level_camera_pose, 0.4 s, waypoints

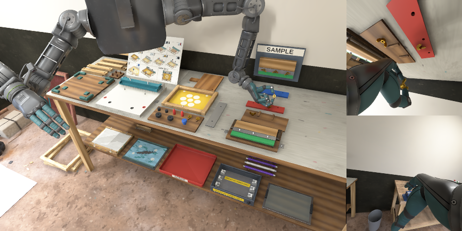R -372 440 560, 52 86 -3, 52 -34 -78, 96, tips 15 -12 123, 21 106 124, 4 106 125, -13 107 122. L 446 747 1045, 89 -18 -42, 12 -79 60, 17, tips 16 -25 107, 17 -67 108, 6 -45 63, -10 -43 56. Base. Camera 869, -6 62 78, 100 9 0
R407610390552586497552466422096t500500500i500500500m500500500r500500500 L611687511589482458512421560017t500500500i500500500m500500500r500500500 B500500500

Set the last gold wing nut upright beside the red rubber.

L618685518588466467475407528002t500496498i501506497
